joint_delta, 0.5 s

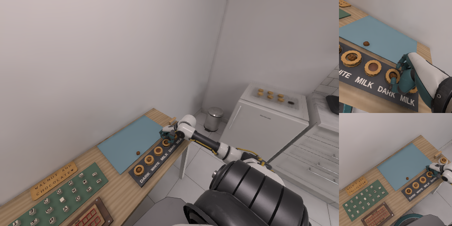R joints -9 48 118 53 -60 15, 411 -327 52, -4 24 -97, 99 16 0, 18, tips 17 23 107, 17 69 108, 6 43 68, -10 40 60, -22 41 54. Torso joints 399. Base. Camera 61 -60 661, 58 -49 -65, -64 -77 0

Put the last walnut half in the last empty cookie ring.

R654330458511289293501t500500499i500501500m500500506r500500506l500499505 B500500500
